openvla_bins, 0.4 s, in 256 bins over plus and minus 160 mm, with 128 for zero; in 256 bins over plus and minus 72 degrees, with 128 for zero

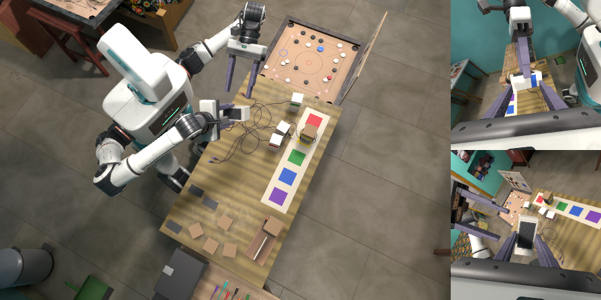R 18 -129 1081, 47 -25 85, 3 96 26, 49. L 44 -207 1073, -19 91 37, -86 -33 38, 73. Base. Camera 1416, -7 -32 -95

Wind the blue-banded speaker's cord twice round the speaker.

128 127 128 165 108 194 77 124 126 130 124 130 122 145 128 128 128
